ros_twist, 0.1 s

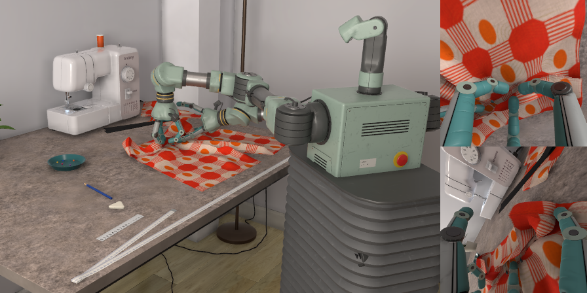R 673 344 50, 64 70 -31, -21 -23 -95, 142, tips 0 -82 147, 71 41 147, -71 41 147. L 528 458 37, 0 0 -100, -61 80 0, 18, tips 0 17 132, 15 -8 133, -15 -8 132. Camera -1222 874 655, 89 -31 -33, -33 -95 2

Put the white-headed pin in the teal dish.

right_twist: {linear: {x: 0.000, y: 0.000, z: 0.000}, angular: {x: 0.00, y: 0.00, z: 0.00}}
right_gripper: {position: 0.142}
right_thumb: {thumb_x: 0.000, thumb_y: 0.000, thumb_z: 0.000}
right_index: {index_x: 0.000, index_y: 0.000, index_z: 0.000}
right_middle: {middle_x: 0.000, middle_y: 0.000, middle_z: 0.000}
left_twist: {linear: {x: -0.002, y: 0.002, z: -0.088}, angular: {x: 0.00, y: 0.00, z: -0.07}}
left_gripper: {position: 0.018}
left_thumb: {thumb_x: 0.000, thumb_y: 0.000, thumb_z: 0.000}
left_index: {index_x: 0.000, index_y: 0.000, index_z: 0.000}
left_middle: {middle_x: 0.000, middle_y: 0.000, middle_z: 0.000}
